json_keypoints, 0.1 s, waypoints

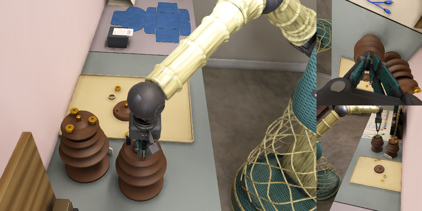R 928 -60 1083, -9 -20 -98, 89 -46 1, 13. Base. Camera 1189 420 1765, -39 -62 -69, -87 49 5
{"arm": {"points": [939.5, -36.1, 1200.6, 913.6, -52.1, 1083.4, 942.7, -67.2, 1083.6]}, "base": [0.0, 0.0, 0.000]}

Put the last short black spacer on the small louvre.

{"arm": {"points": [939.5, -36.3, 1196.8, 914.9, -52.7, 1079.6, 940.9, -66.6, 1079.8]}}
